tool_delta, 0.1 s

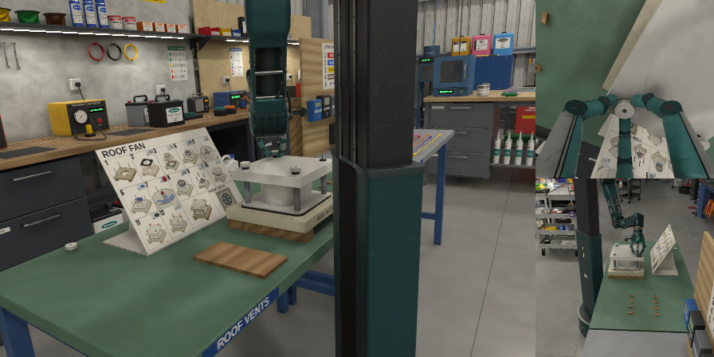R 13 244 1242, -1 100 0, -55 -1 -84, 27, tips 0 -21 153, 18 10 153, -21 12 153. Base. Camera 1233, -2 26 97, 100 6 0

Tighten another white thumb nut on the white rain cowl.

R500500500500500547482t500518491i482490488m520488488 B500500500
